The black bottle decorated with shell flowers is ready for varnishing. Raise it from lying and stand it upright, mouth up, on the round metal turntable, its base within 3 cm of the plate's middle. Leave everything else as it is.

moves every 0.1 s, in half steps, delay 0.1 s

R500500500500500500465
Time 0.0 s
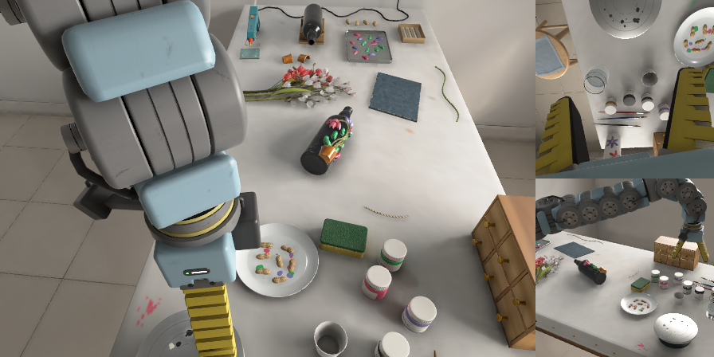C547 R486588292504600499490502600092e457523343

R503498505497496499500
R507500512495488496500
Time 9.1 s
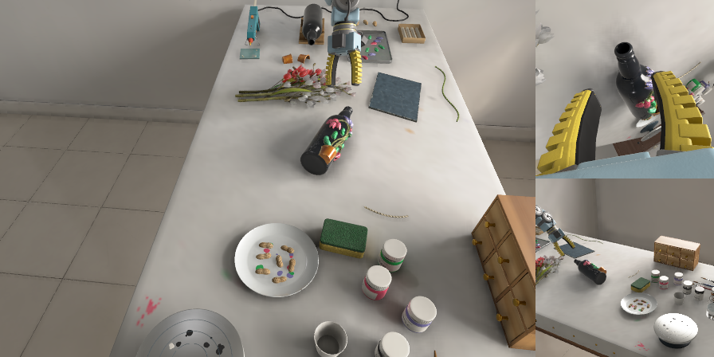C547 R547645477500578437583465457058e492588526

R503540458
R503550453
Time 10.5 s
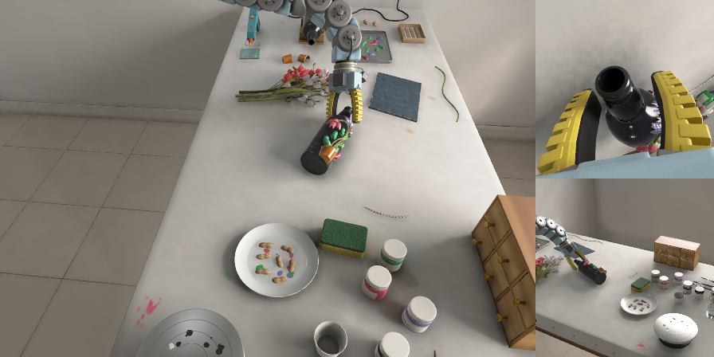C547 R548664459499578437583466456053e496595512

R500500500500500500460
R500500500500500500469
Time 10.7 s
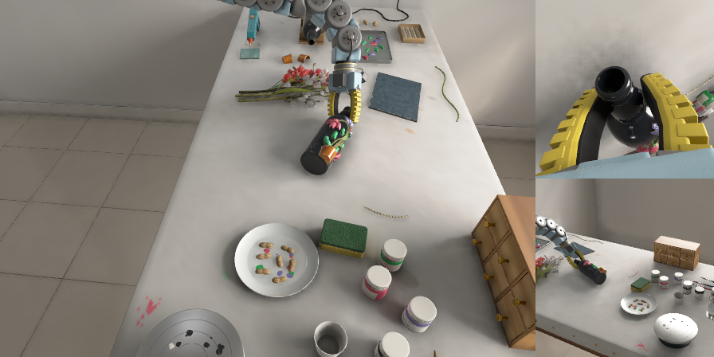C547 R548664459499578437583466457031e496595512

hold
hold
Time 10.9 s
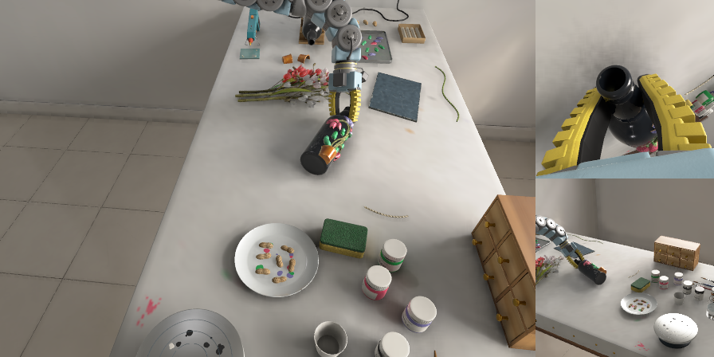C547 R548664459499578437583466456030e496595512

hold
R496494497505500497500
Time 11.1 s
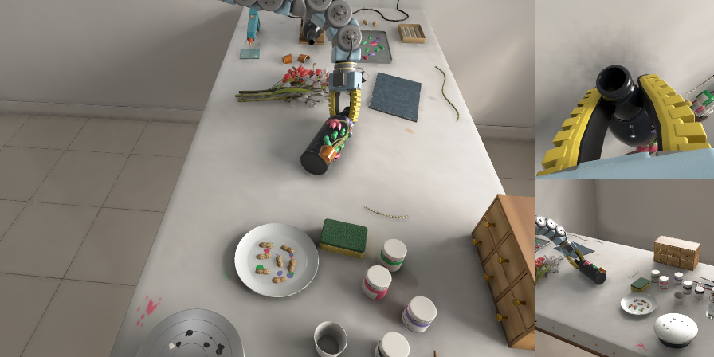C547 R548664459499578437583466456030e496595512

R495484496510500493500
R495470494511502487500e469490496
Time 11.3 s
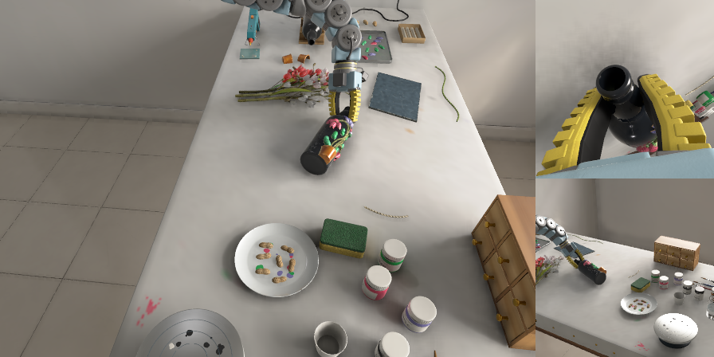C547 R548664459501580439583466456030e494593512

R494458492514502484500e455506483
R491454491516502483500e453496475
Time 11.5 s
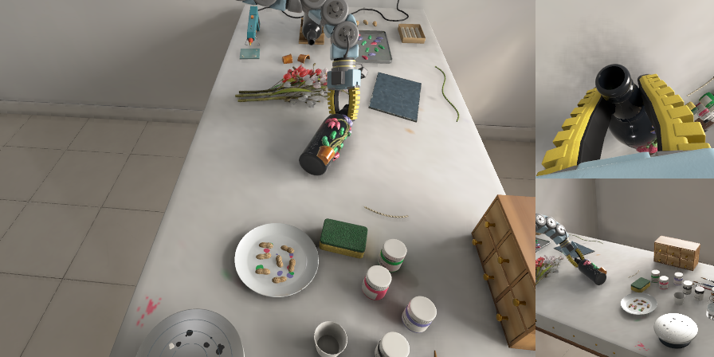C547 R547660458505583444580463453030e489593511

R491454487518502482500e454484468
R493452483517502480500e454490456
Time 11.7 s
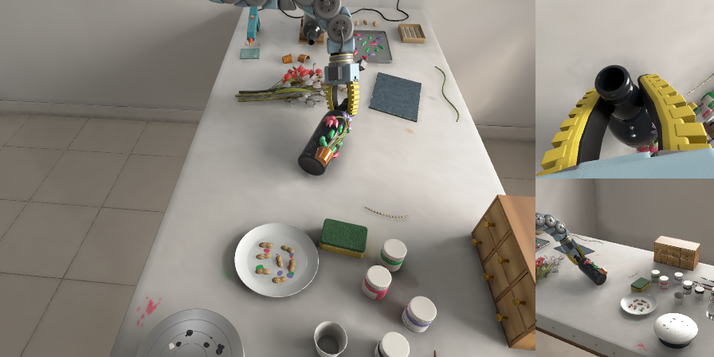C547 R546655457510586449577461450032e484591507

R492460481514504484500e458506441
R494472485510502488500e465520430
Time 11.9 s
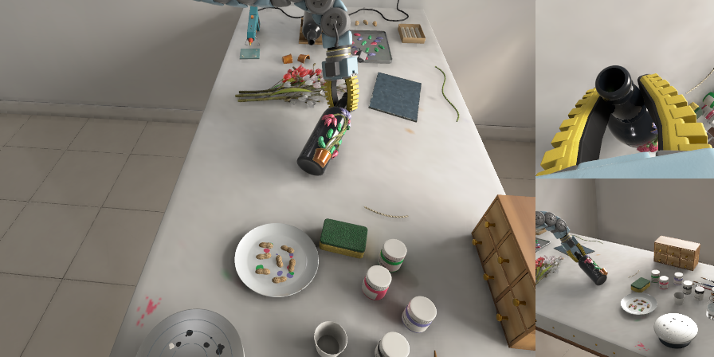C547 R545649455517588455574458447032e479591501

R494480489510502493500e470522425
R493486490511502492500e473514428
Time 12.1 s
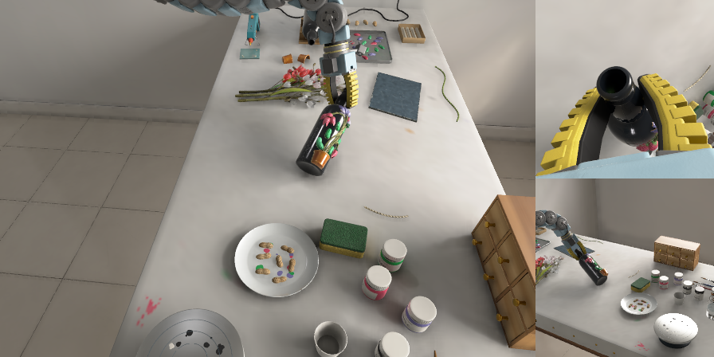C547 R545646454520588457572457445032e475593493

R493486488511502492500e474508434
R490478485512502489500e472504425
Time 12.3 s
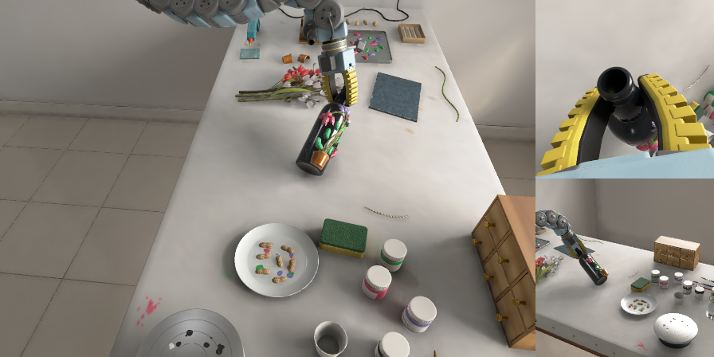C547 R544644453523589461570457443032e473594486

R485470476518504484500e463498404
R482462466524506481500e454492395
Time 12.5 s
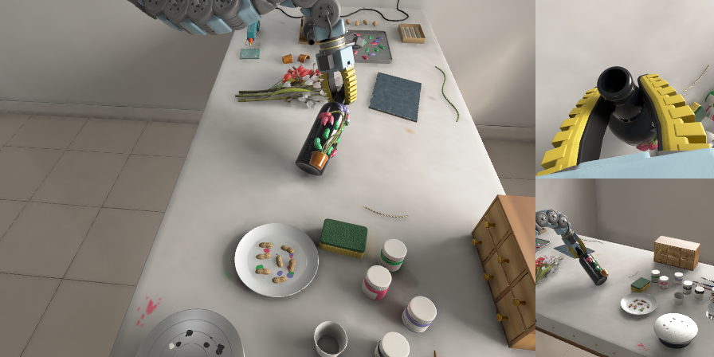C547 R543641452527590465568456441030e468594476

R478460458526508480500e450488395
R474460455527508479500e443490397
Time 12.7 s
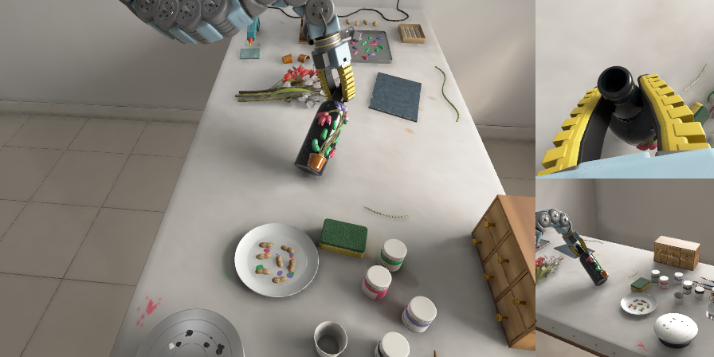C547 R541636449534590472563456436030e463592466

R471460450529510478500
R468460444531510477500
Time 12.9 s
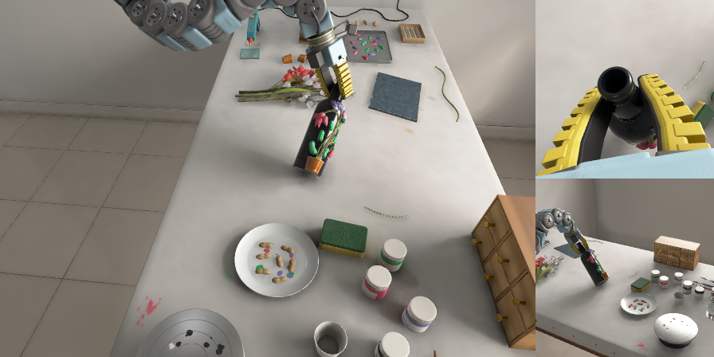C547 R538631445540589480557458430030e456591455

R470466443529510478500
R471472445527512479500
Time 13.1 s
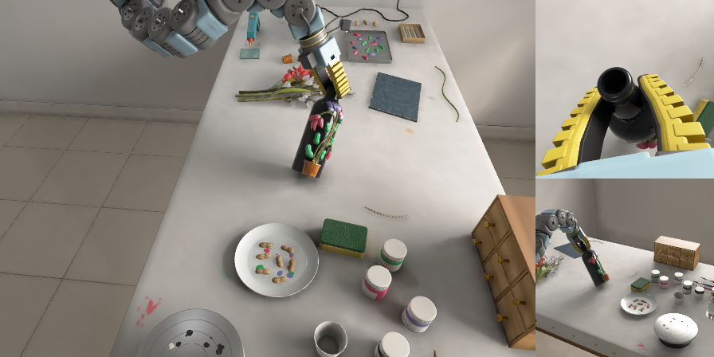C547 R535627439548587488552461423030e448590446

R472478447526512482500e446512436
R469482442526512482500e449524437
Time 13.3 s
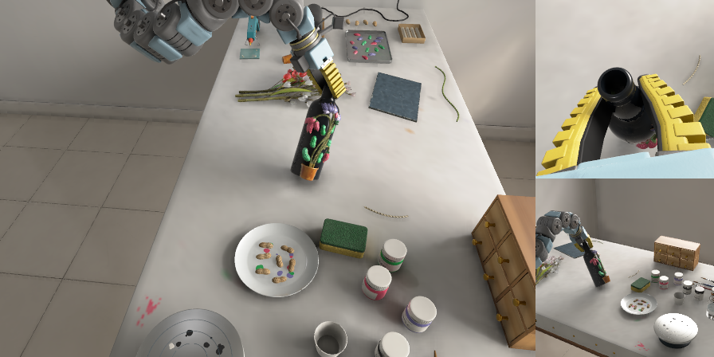C547 R532624435554584495546465418030e442590439

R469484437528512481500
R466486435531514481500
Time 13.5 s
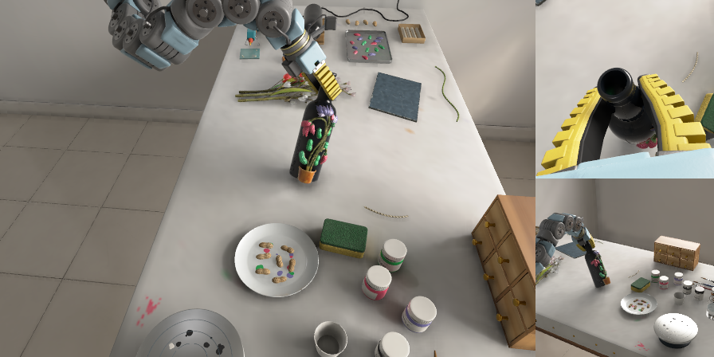C547 R529621429560580501540471413030e437593433

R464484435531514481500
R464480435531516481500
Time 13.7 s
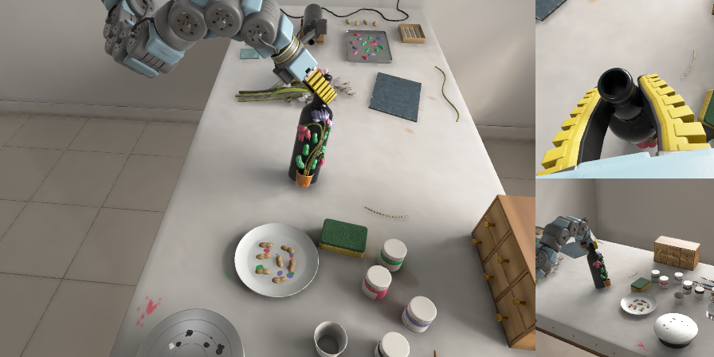C547 R525619422565575507535479409030e430595428

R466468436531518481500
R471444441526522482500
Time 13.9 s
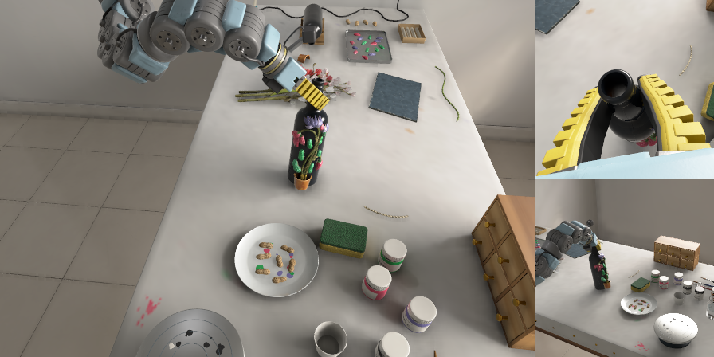C547 R521617416571570512528488405030e425596423

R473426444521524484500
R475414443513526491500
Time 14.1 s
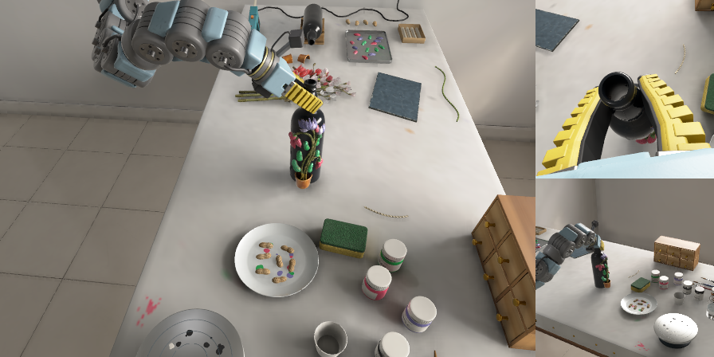C547 R518610410576564512519496402029e420594420

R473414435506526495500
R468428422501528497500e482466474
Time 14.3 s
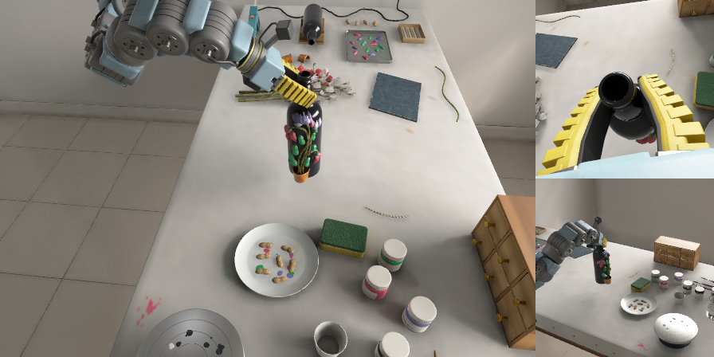C547 R515601404579561507509500400029e418588418

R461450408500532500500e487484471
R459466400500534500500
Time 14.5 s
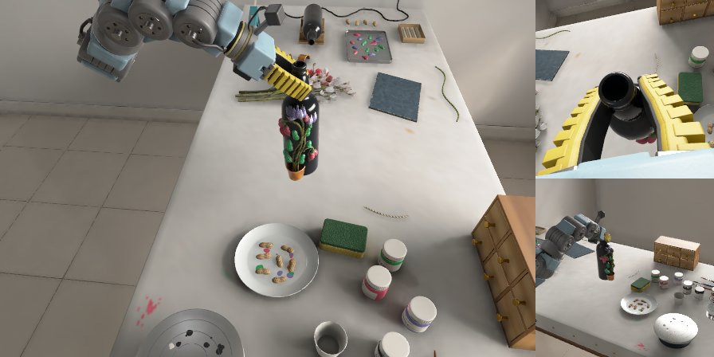C547 R511594394579561498498500400029e416586414

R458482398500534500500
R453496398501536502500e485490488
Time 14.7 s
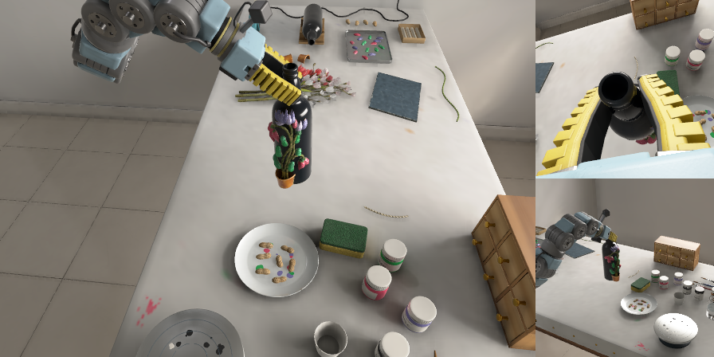C547 R506591383578561489486500401029e414584413

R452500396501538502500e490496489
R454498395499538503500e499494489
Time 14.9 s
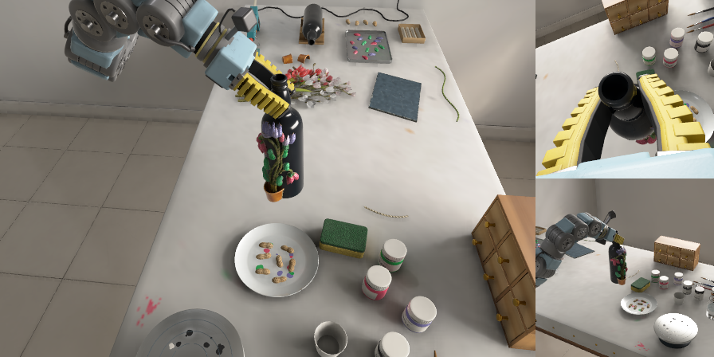C547 R501591372576562479472501404029e413584411

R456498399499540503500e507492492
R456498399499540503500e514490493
